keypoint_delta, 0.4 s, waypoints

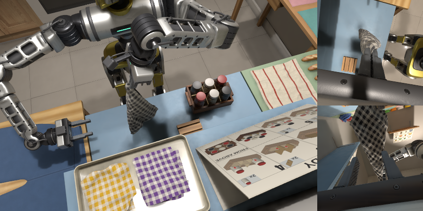R -319 802 247, 96 8 28, -28 0 96, 46. L -101 556 310, -30 95 -9, -28 0 96, 2. Base. Camera 1849, -4 92 39, 100 4 0

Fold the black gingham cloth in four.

R500500500 L500500500499500504501500496
